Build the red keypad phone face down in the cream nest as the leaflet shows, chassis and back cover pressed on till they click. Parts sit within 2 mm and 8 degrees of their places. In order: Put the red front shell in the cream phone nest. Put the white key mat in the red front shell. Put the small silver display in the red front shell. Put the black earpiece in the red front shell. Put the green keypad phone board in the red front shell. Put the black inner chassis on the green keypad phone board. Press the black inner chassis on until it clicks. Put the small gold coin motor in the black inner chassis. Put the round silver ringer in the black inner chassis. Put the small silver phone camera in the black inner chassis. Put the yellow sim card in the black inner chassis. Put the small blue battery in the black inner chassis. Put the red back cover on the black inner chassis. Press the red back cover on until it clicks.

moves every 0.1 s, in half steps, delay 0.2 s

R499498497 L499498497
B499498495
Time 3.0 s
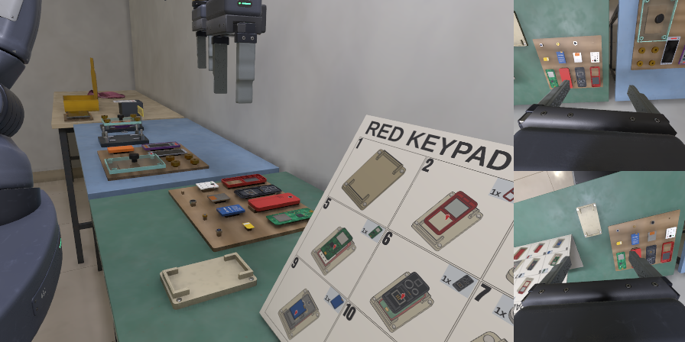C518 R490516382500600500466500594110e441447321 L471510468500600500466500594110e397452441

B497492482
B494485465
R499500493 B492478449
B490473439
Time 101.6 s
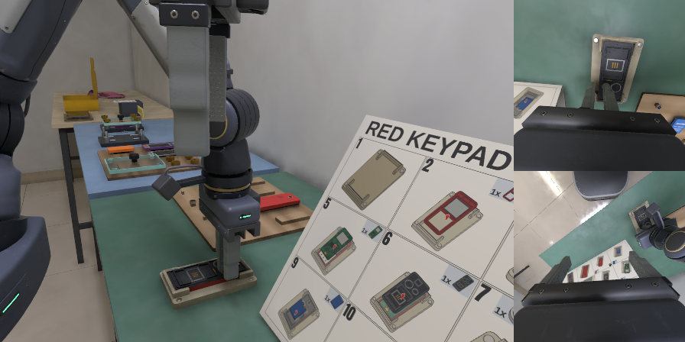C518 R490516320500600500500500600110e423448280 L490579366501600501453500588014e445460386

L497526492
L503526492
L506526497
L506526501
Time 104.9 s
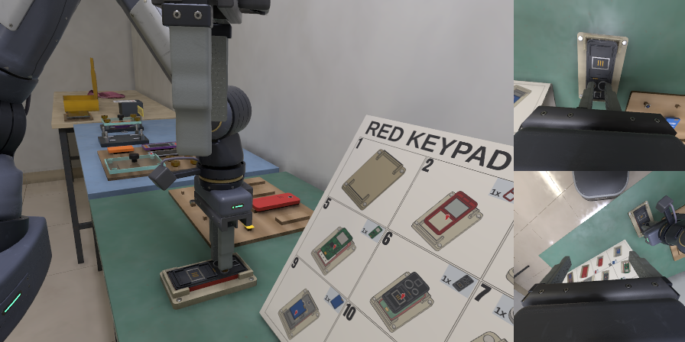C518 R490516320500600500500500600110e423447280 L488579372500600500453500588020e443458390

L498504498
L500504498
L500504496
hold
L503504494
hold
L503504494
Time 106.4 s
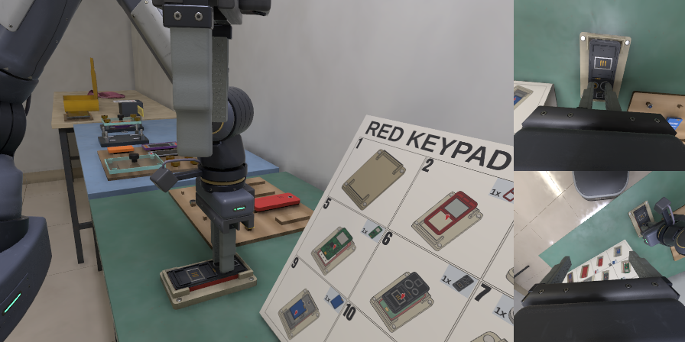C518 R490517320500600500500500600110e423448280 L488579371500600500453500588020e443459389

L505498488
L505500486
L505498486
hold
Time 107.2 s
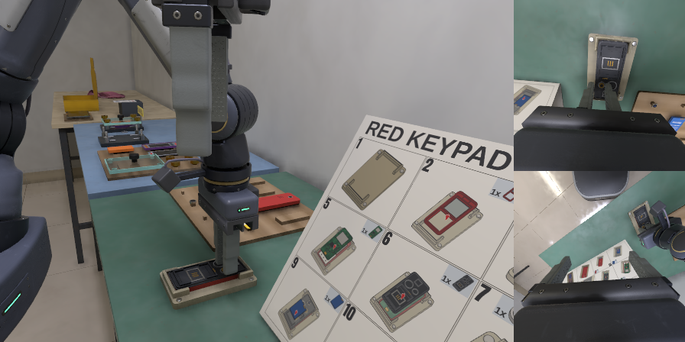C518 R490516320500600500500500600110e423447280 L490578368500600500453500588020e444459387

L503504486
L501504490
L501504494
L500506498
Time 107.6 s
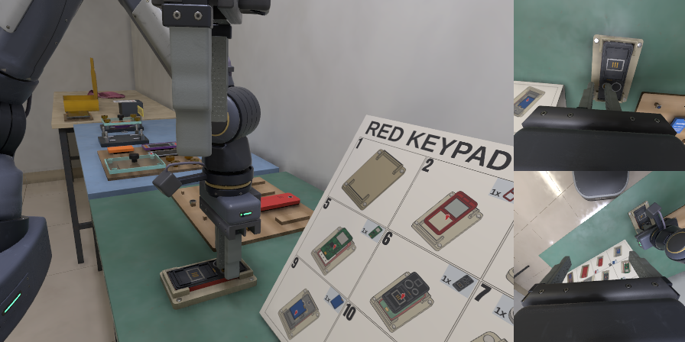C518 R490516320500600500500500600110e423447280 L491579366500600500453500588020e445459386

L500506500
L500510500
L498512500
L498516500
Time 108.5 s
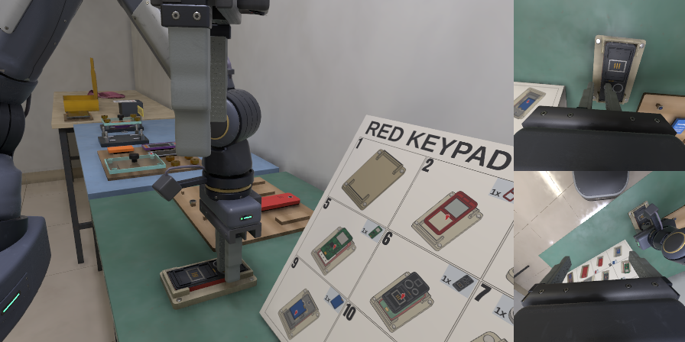C518 R490517320500600500500500600110e423447280 L491579365500600501453500588020e446460385

hold
L500504502
hold
L502504504
L504504504
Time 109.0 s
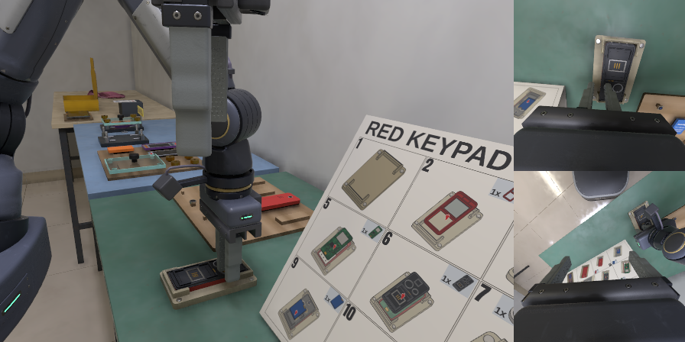C518 R490516320500600500500500600110e423448280 L491579365500600500453500588020e446460385

L503504506
L505504506
L505504508
hold
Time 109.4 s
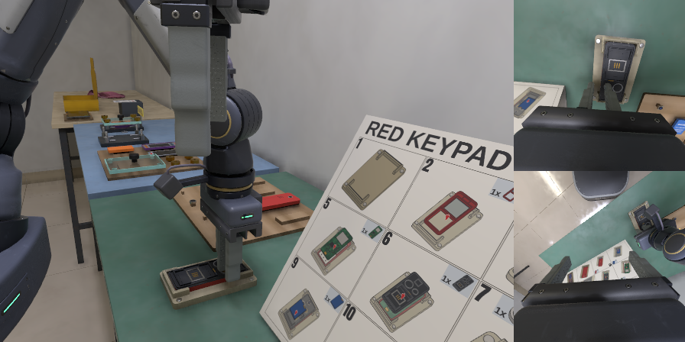C518 R490516320500600500500500600110e423447280 L491579365499600500453500588019e446460386

hold
L503504506502502498500
L503502506
L502498504
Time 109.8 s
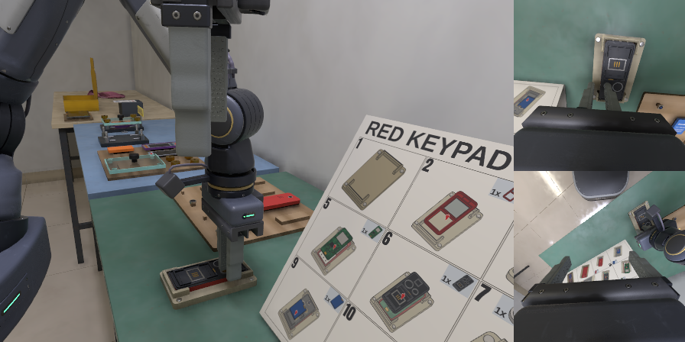C518 R490516320500600500500500600110e423448280 L491579366499600499453500588019e446460386

L500496504
L498494502
L494494505
L489496511
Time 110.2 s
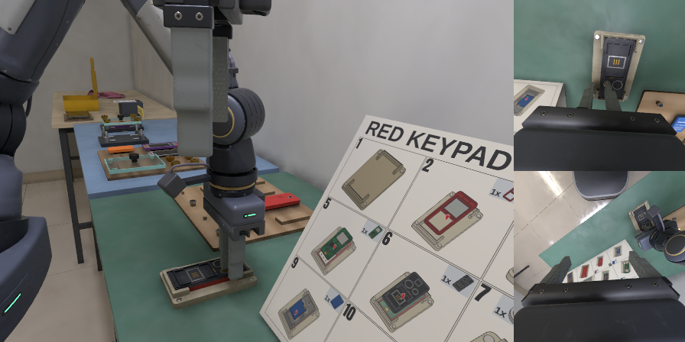C518 R490517320500600500500500600110e423448280 L492579366500600500454500589020e446460386

L489498515
L491498513
L493500507
hold
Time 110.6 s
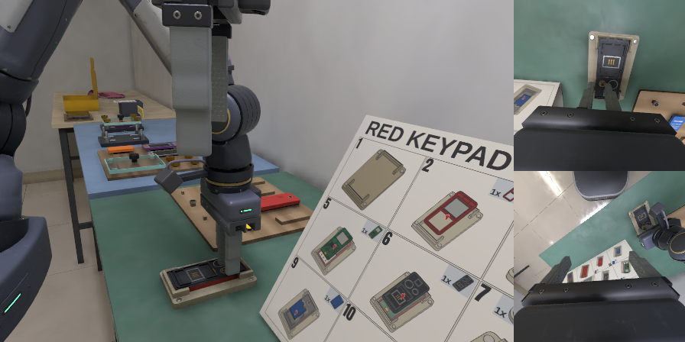C518 R490516320500600500500500600110e423447280 L490578368500600500454500589020e444459387

hold
hold
L496498498500500500494
L494500495
hold
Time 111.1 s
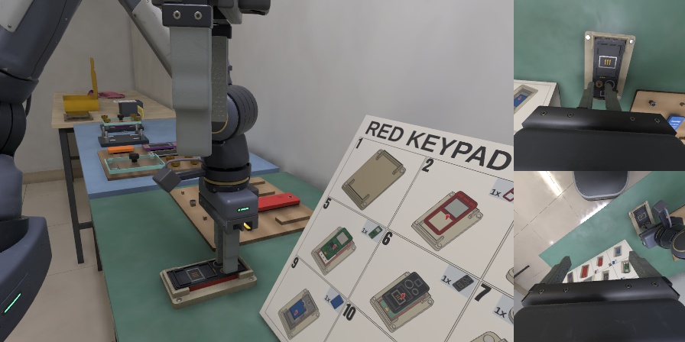C518 R490516320500600500500500600110e423447280 L490578369500600500454500589020e444459388

L496504498
L498504500
L498506500
L498504500
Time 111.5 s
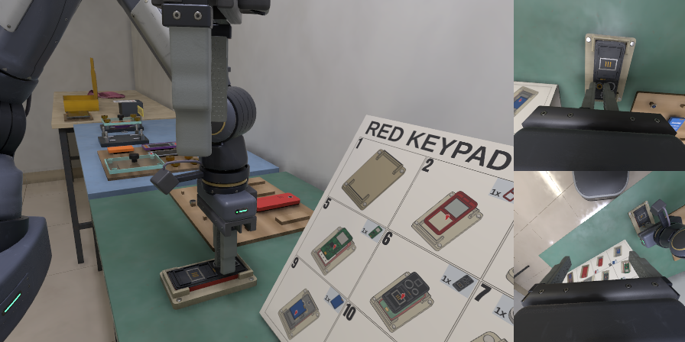C518 R490516320500600500500500600110e423447280 L489579369500600500454500589014e444459387

L498504500
hold
L498500500500500500494
hold
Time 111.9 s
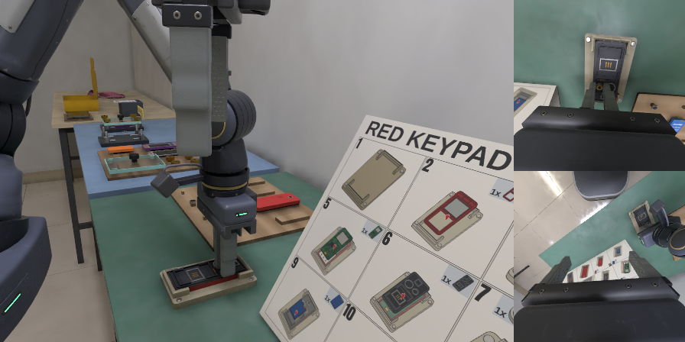C518 R490516320500600500500500600110e423447280 L489580369500600500454500589014e445459387

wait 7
L498498500
L498494500
L498492500
L500494500
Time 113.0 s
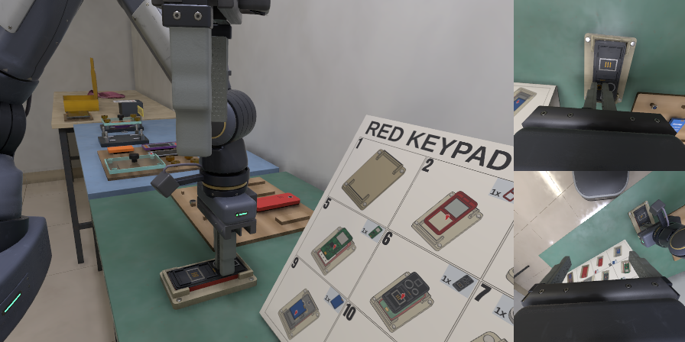C518 R490516320500600500500500600110e423447280 L489580369500600500454500589009e445459387

L502496500
L504498502
L506500503
L506502503
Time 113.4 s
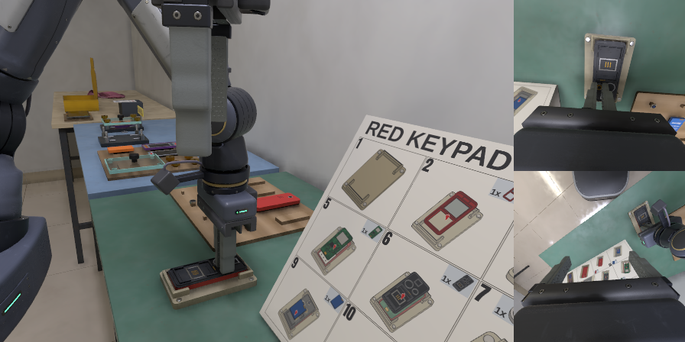C518 R490516320500600500500500600110e423447280 L489579369500600500454500589009e444459387

L506504503
L506504503
L506504503
hold
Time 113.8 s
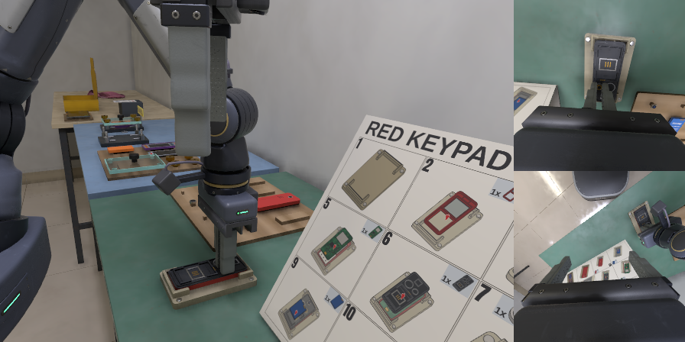C518 R490516320500600500500500600110e423447280 L489580369499600500454499589009e445459387

hold
L504502502
L500502500
hold
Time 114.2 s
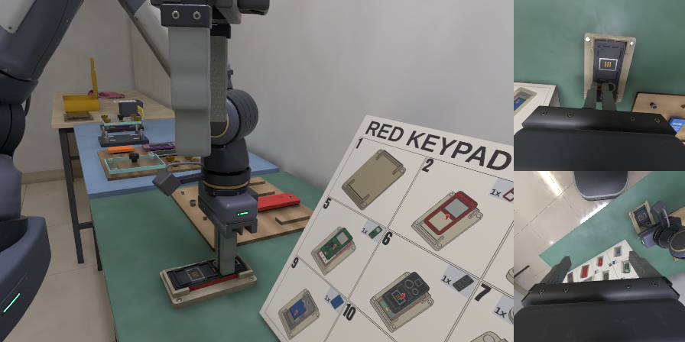C518 R490516320500600500500500600110e423447280 L489580369499600500454499589009e445460387

L498502500
L498502500
hold
hold
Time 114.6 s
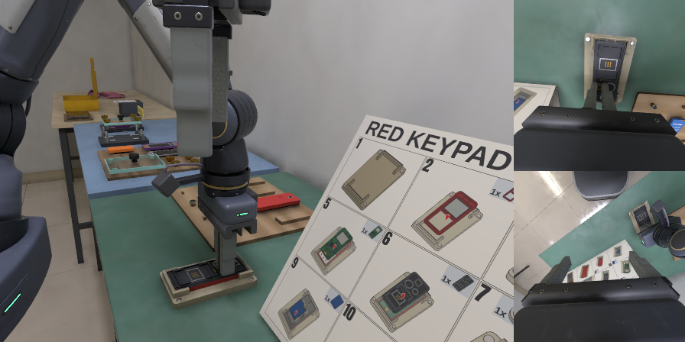C518 R490517320500600500500500600110e423448280 L489580369499600500454500589009e445459387

L498502500500500500504
hold
hold
hold
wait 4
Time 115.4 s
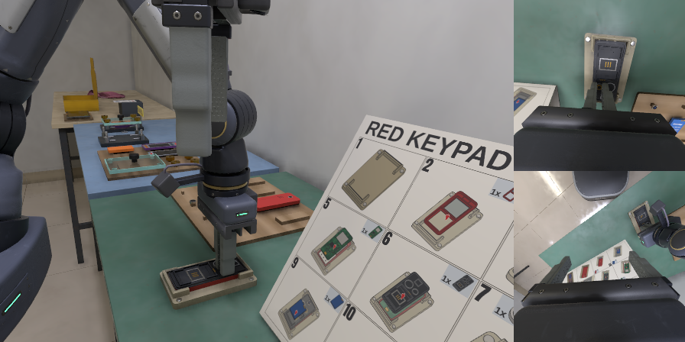C518 R490516320500600500500500600110e423447280 L489580369500600500454500589009e445459387

L498500500
L502498502
hold
L502498502
hold
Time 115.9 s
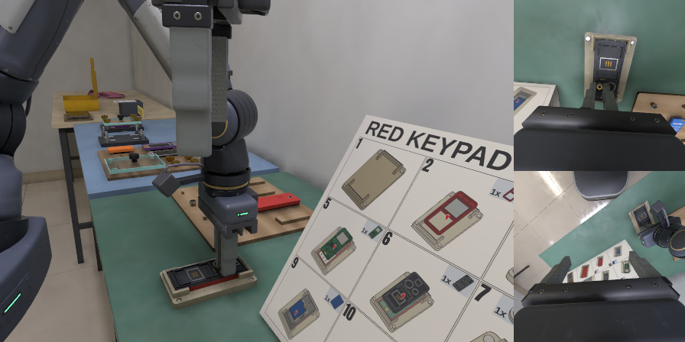C518 R490517320500600500500500600110e423447280 L490580369500600500454499589013e445459387

L498498500500500498494
L498498498
hold
hold
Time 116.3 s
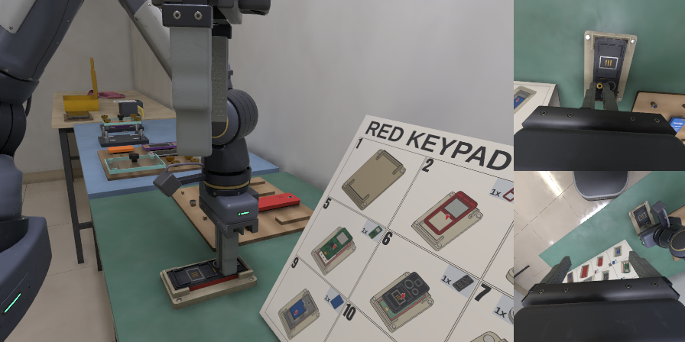C518 R490516320500600500500500600110e423447280 L490580369500600500454500589013e445459387

hold
L498498500500500500497
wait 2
L498502500
L498504500
L498506500500496500500
L498508500500488500500
L498508500500478500500
L498508500500470500500
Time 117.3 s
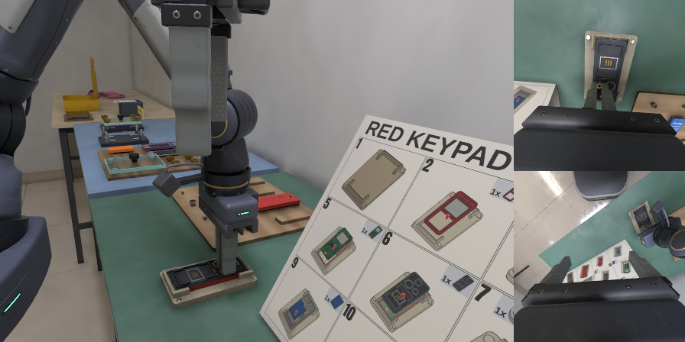C518 R490516320500600500500500600110e423447280 L490580369500600500453500588008e445459387

L498508500500464500504
L498508500500462500500
L498508500498462500500
L498508500498464500500
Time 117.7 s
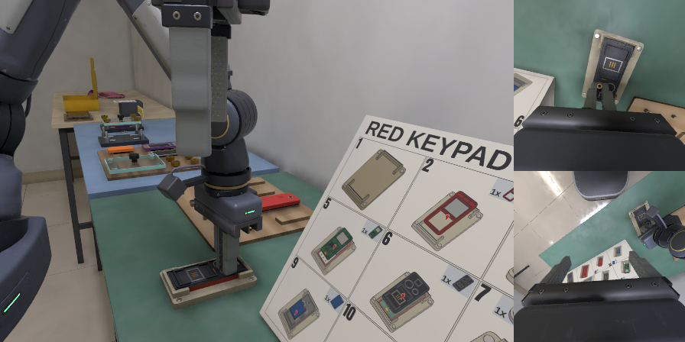C518 R490516320500600500500500600110e423447280 L490580369500600501436500577009e445459385

L498508500500476498500
hold
hold
hold
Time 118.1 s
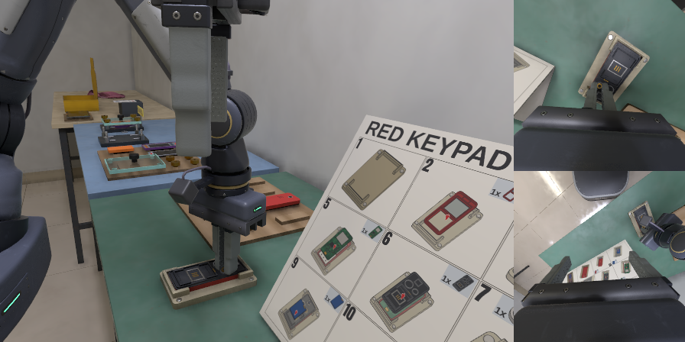C518 R490516320500600500500500600110e423448280 L490580369500600500420500561008e444459383

hold
L498504500
L498500500500500500510
L498500500500500500506
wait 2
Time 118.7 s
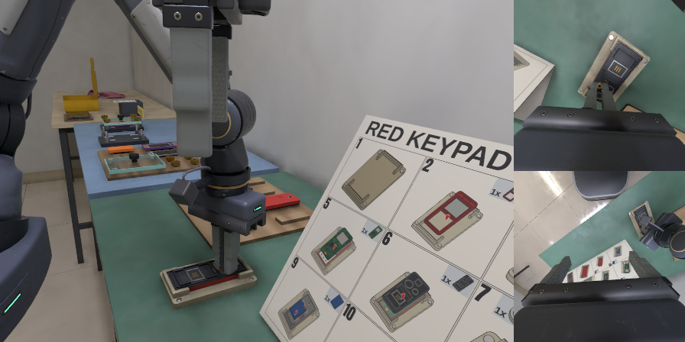C518 R490517320500600500500500600110e423448280 L490580369500600500420500560008e444459382

hold
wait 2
L498494500
L500490498
L507492491
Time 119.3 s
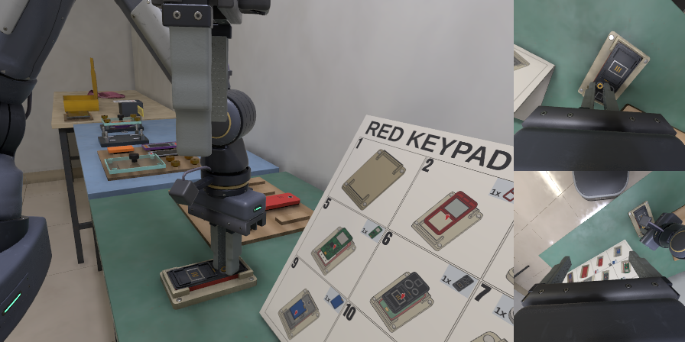C518 R490516320500600500500500600110e423447280 L490580369500600500420500560014e444459382

L512496483
L507502485
L501506494
L500506500
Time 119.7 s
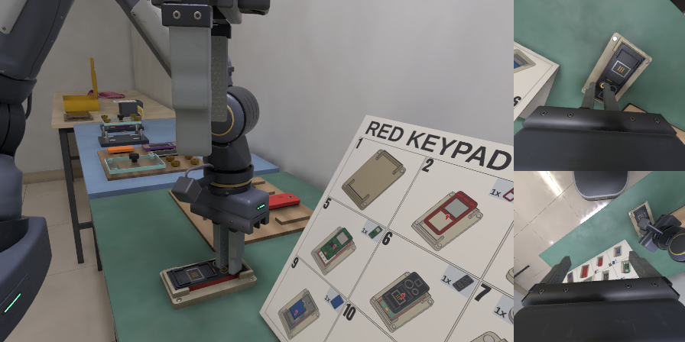C518 R490516320500600500500500600110e423447280 L491579368500600500420500560014e444459382

L498508500
L498512500
L498516500
hold
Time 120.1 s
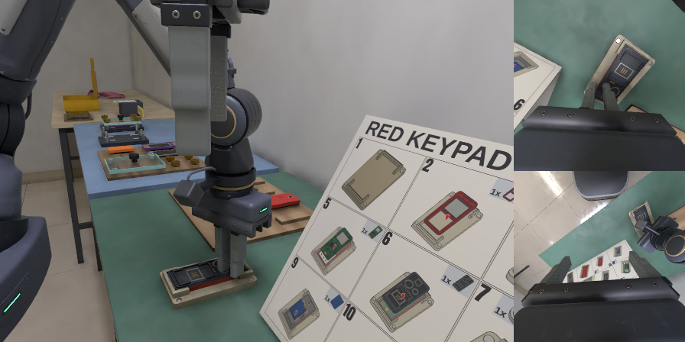C518 R490516320500600500500500600110e423447280 L491579367500600501420500560015e445459381

L498516500
hold
hold
L496516498
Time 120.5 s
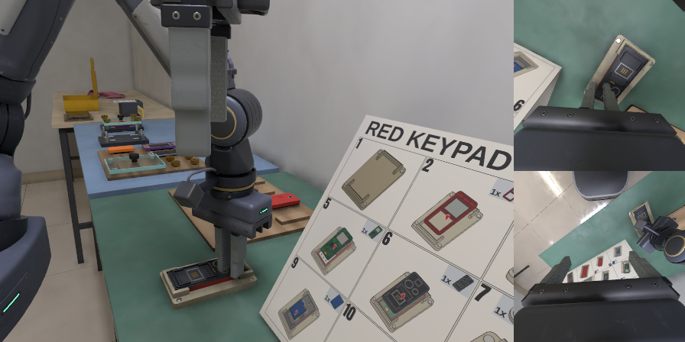C518 R490517320500600500500500600110e423447280 L492579367500600501420499560015e445459380

L494518495
L493518493
L491518491
L491518491
L489516489
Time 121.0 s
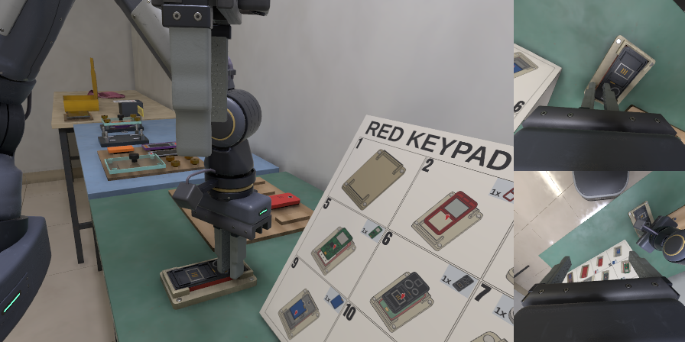C518 R490517320500600500500500600110e423448280 L491580367500600502420499560015e445459380

L489516487
L487518487
hold
L487518487
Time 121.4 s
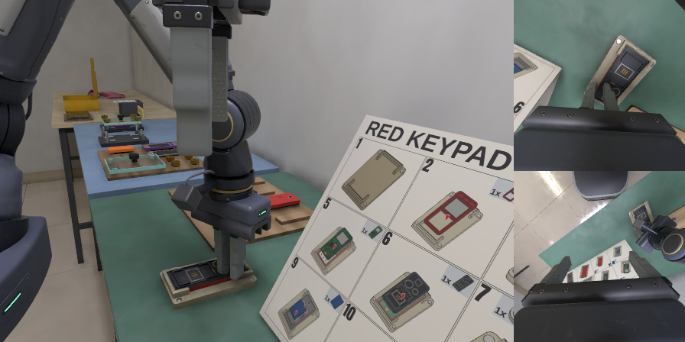C518 R490516320500600500500500600110e423447280 L491580367501600502420500560015e445459379

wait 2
L491514489
L495510494498500502500
L496504498498500500500
L498496500
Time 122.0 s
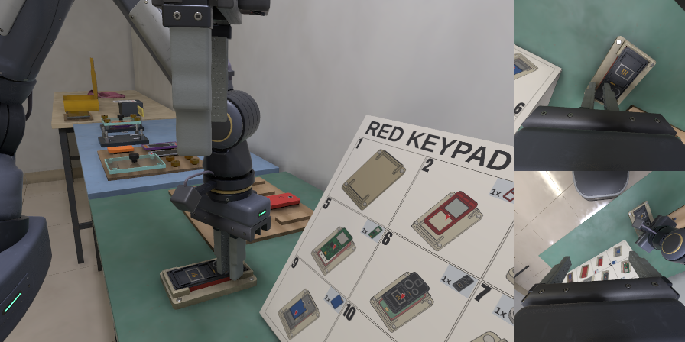C518 R490517320500600500500500600110e423447280 L491580366501600502420499560015e445459379

L500482500498500500500
L497468506
L490464521500504500500
L480468542500508500514
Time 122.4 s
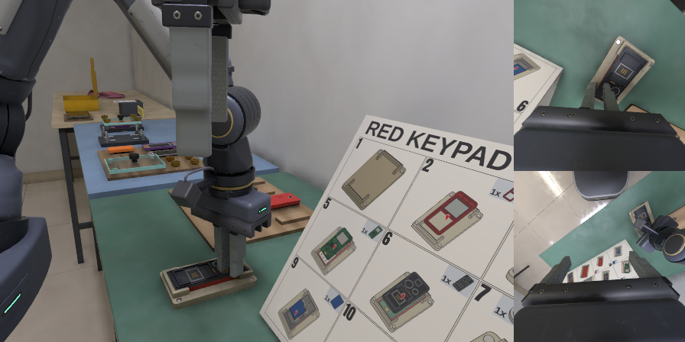C518 R490516320500600500500500600110e423448280 L491578366501600502420499561014e444459379

L472482570500512500500
L466494591500516500500
L461500607500520500500
L456498613498520502500
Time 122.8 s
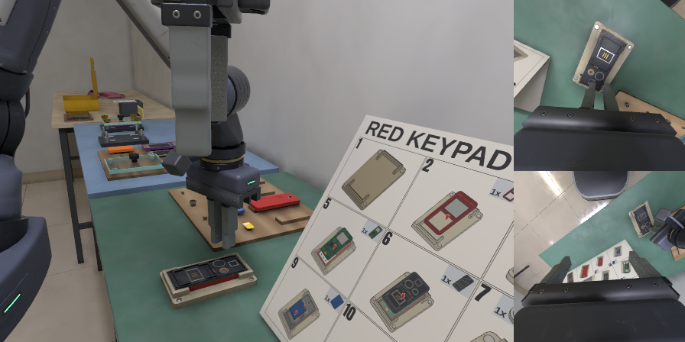C518 R490516320500600500500500600110e423447280 L487572378501600502425499566014e437454387

L454498614498520502500
L456500615500522502500
L456500615502522500500
L456500615500522500500
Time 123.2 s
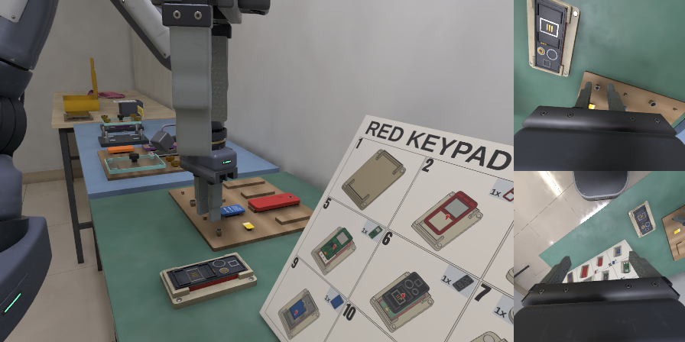C518 R490516320500600500500500600110e423447280 L478572402501600500435500576028e429453401

L459498607500520500500
L464498593500518502500
L472500572502514502500
L480504550502510500500
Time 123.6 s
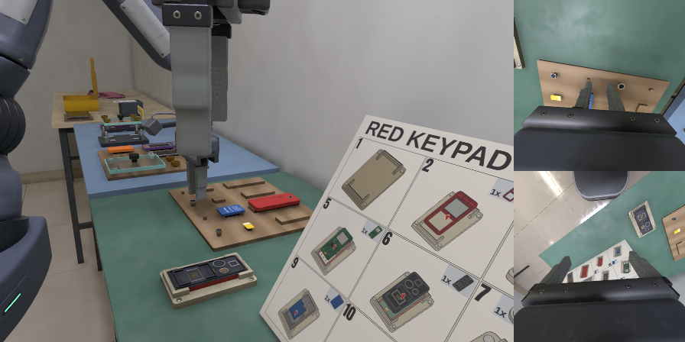C518 R490516320500600500500500600110e423447280 L469572426501600500448501585028e422453411

L485512529
L493516513500502500500
L498512502
hold
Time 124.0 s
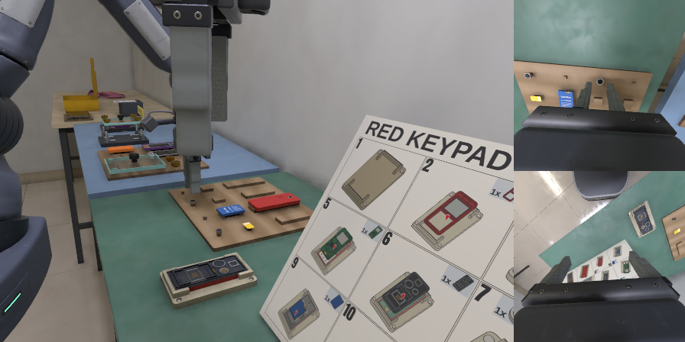C518 R490516320500600500500500600110e423447280 L466574435500600500453500588028e421454415

hold
L498498500
L498500500
L498506498
L498514498
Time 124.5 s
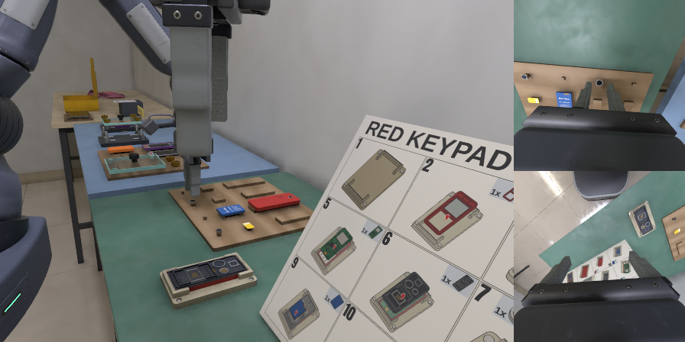C518 R490516320500600500500500600110e423447280 L466575436500600500453500589028e422455416

L500518498
L500518498
L498514498
L498510500
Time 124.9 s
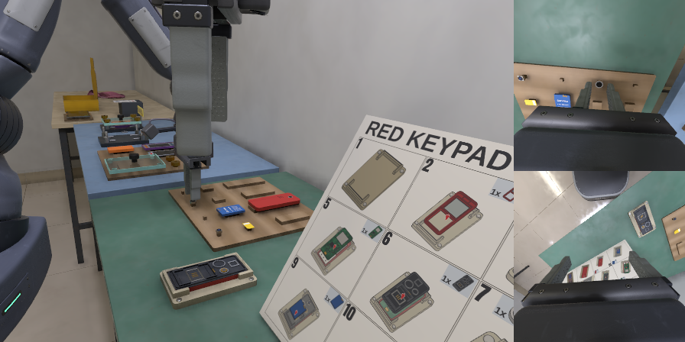C518 R490516320500600500500500600110e423447280 L466578436500600500453500588028e424456416

L498506500
hold
L498498498
L498498498500500500483
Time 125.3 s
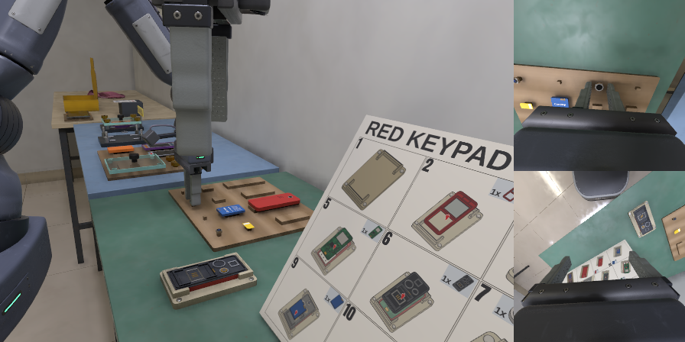C518 R490516320500600500500500600110e423447280 L466581436500600500453500588028e426457417

hold
hold
hold
hold
hold
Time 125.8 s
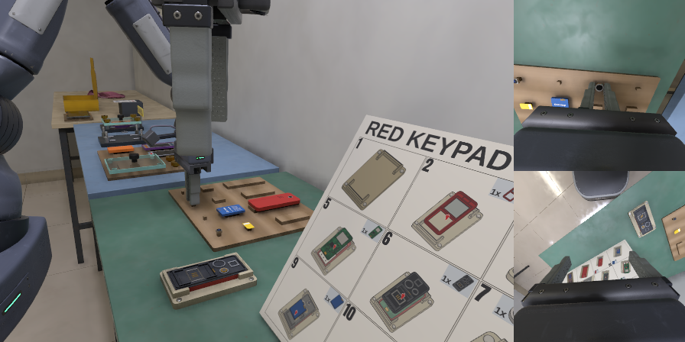C518 R490516320500600500500500600110e423447280 L466581436500600500453500588015e426457417

L498482498
L501468494
L504462478
L511466461
L520478435
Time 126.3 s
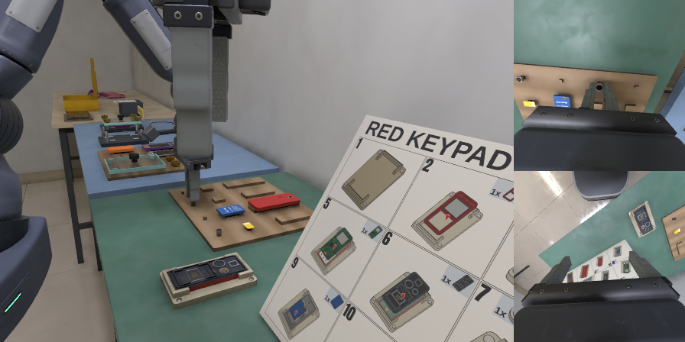C518 R490516320500600500500500600110e423447280 L466578435500600500453500589015e424456416

L527490416
L533498400
L533500394
L534500386
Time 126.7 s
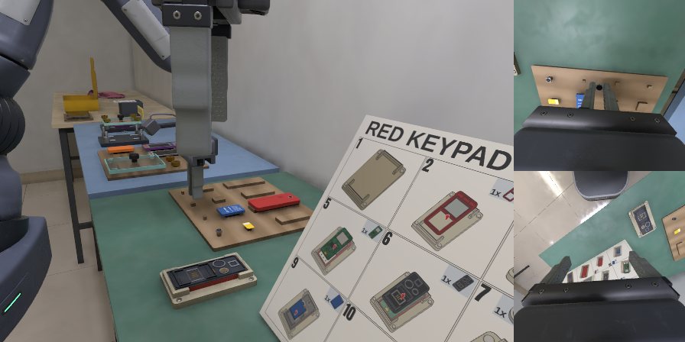C518 R490516320500600500500500600110e423448280 L470573423500600500453500588015e423453411

L536498389
L536498389
L536498391
L530498404
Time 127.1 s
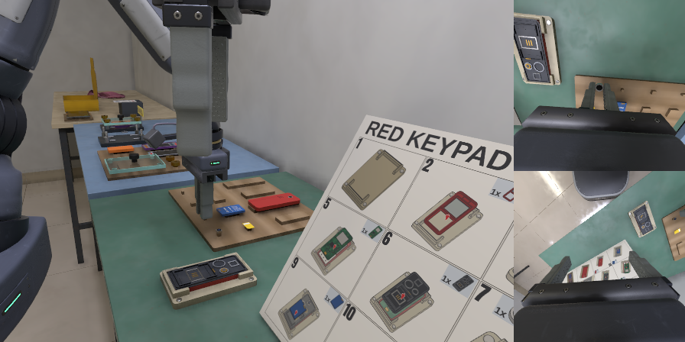C518 R490516320500600500500500600110e423447280 L478573400500600500453499588015e429453403

L525500418
L519506439
L514512455
L508516475
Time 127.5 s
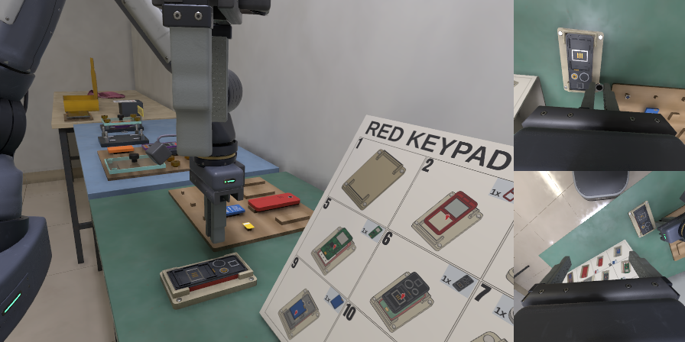C518 R490516320500600500500500600110e423447280 L485573380500600500453500588015e436454393

L501518490
L498512500
hold
hold
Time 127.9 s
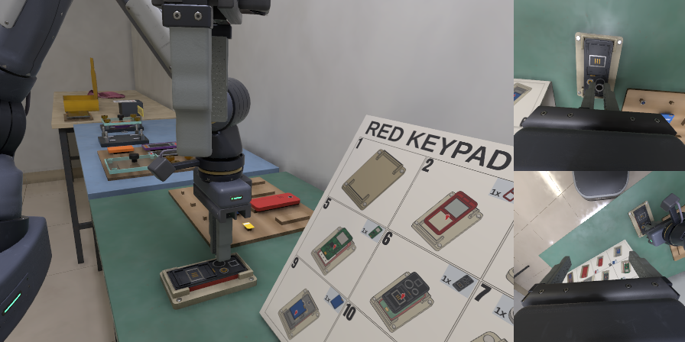C518 R490516320500600500500500600110e423447280 L487577373500600500453500588015e441457389

hold
L496504500
L496508500
L496510500
L498508500
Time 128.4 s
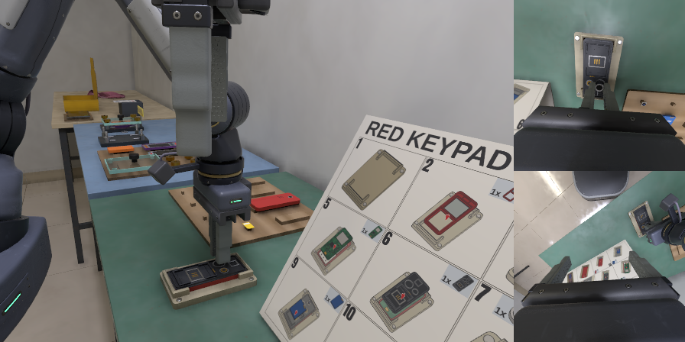C518 R490516320500600500500500600110e423447280 L487578373500600500453500588015e441457389

hold
hold
L498500500
hold
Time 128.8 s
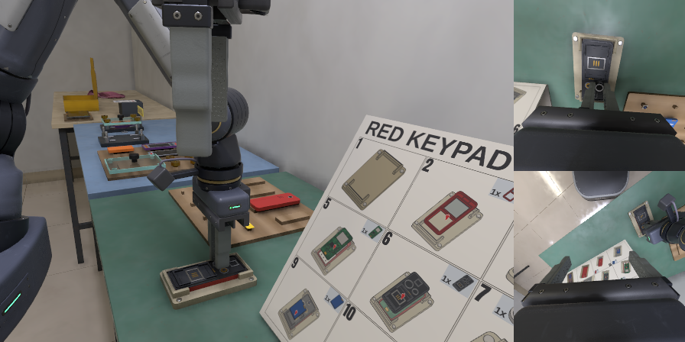C518 R490516320500600500500500600110e423447280 L487580373500600500453500588015e443458388

L496500500
hold
L498500498
L500500498
hold
L500500500
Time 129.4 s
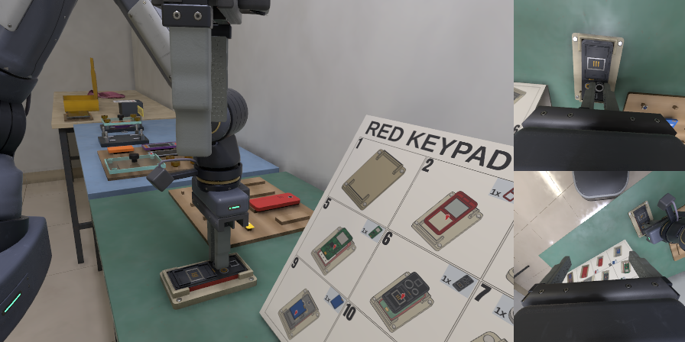C518 R490516320500600500500500600110e423447280 L486580373500600500453500588015e443458388

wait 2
L498500500
L498500500500502498510
L498500500500502500506
L498500500500500500500
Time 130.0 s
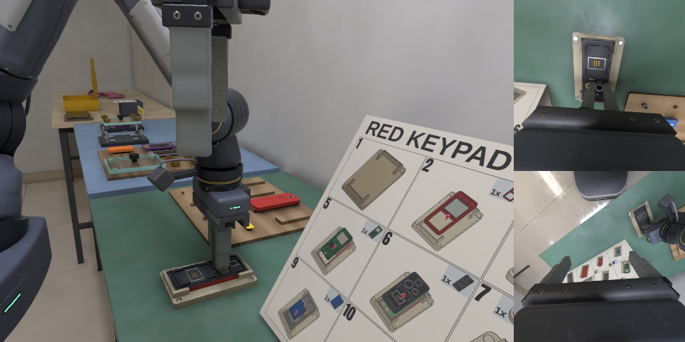C518 R490516320500600500500500600110e423447280 L487580373500600500453500589015e443458388

hold
L498500500
hold
hold
